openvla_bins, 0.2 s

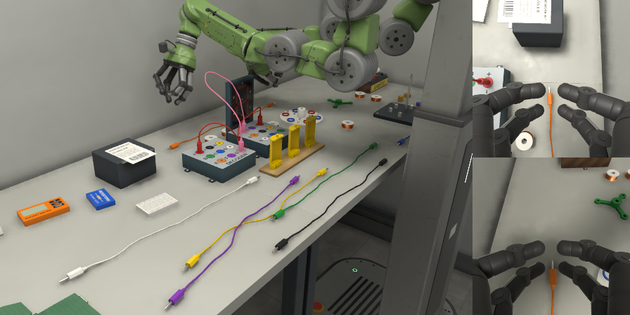R 132 -287 1646, 49 32 81, 77 28 -58, 12, tips 18 -14 131, 18 14 130, -18 16 147, -18 -16 146. L -191 -170 1275, -31 95 6, -77 -28 58, 12, tips 18 14 131, 18 -14 130, -18 -16 146, -18 16 147. Base. Camera 560, 0 -90 -43

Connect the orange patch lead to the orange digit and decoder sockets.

127 132 129 128 128 128 23 128 128 128 128 128 128 128 128 128 128 128 128 128 128 128 128 128 128 24 128 128 128 128 128 128 128 128 128 128 128 128 128 128 128
